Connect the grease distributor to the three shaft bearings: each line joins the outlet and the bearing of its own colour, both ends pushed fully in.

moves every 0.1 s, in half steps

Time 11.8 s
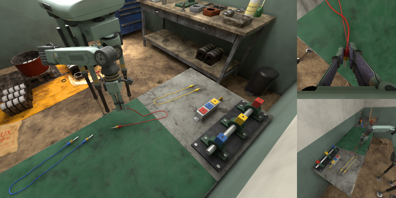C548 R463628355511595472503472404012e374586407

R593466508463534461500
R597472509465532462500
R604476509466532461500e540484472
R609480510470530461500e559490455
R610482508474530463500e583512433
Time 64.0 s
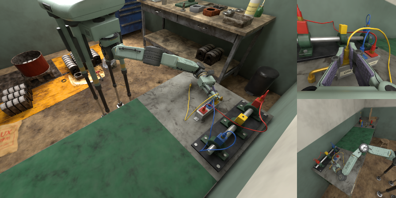C548 R590640378518508402402488482012e503594412

hold
hold
R499492502498500499517
hold
hold
hold
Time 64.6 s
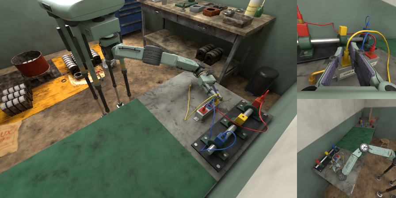C548 R590639379517508402402488482024e503594412

hold
hold
R498496511
R496490528
R493478543514498497500
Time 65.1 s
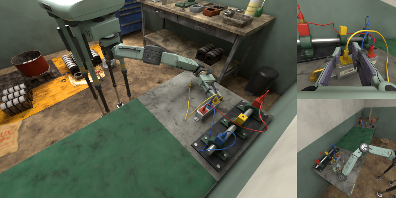C548 R590638381518508402402488482029e503593412

R488460554535496490500
R485450548552496486500e453442474
R485456538560496489500
R482458538562498486500
R475460546559502476500
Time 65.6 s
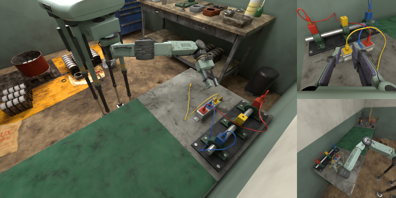C548 R586627394524547415403508477029e492581405

R467466550555504474500
R464480551558508478500
R464494548561510488500
R467506543563512499500
R470516538565514507500
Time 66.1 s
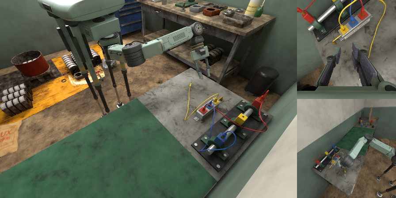C548 R577623407528581449405531496029e480583396

R472526535565514514500
R472538535562514519500
R471550536558516524500e504538491
R474564533551516524500e504532493
R480574527537514520500
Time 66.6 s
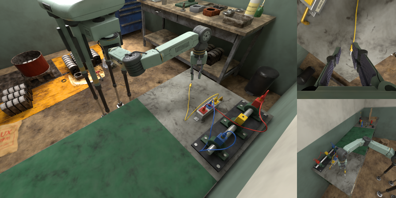C548 R569634417508600496403508521029e481594392

R486570517523510513500
R492552509510506507500
R495530504
R499510502500500500500
hold
